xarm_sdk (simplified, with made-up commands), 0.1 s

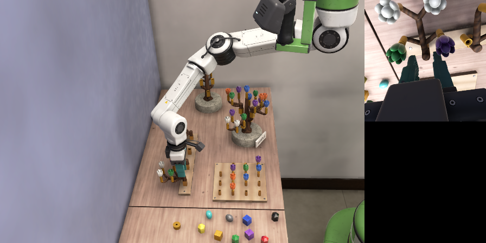R 773 330 90, -3 -1 -100, 29 -96 0, 27. Base. Camera 246 1300 1149, 37 -71 -60, -92 -39 -10
arm.set_servo_cartesian([772.6, 330.5, 90.4, -180.0, 2.0, 16.7])
arm.set_gripper_position(243)
base.move(0.0, 0.0, 0.0)

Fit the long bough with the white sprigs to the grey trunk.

arm.set_servo_cartesian([772.6, 330.4, 67.7, -179.9, 1.6, 16.7])
base.move(0.1, -0.1, 0.0)
